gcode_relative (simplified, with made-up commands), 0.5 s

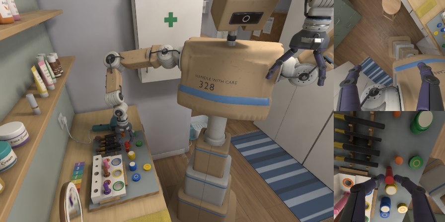R 191 -482 876, 0 0 -100, -74 67 0, 20, tips 0 -19 146, 0 18 147. L 169 226 1387, 0 0 -100, 0 -100 0, 126, tips 0 75 146, 0 -74 147. Base. Camera 844 52 1620, -78 -32 -54, -38 93 -1

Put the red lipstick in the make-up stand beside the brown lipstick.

T1 G91 G1 X0.0 Y0.0 Z0.0 A0.0 B0.0 C0.0 S0.5
T1 M100 (thumb) 0.0 10.0 -4.4
T1 M100 (index) 0.0 -14.4 -6.5
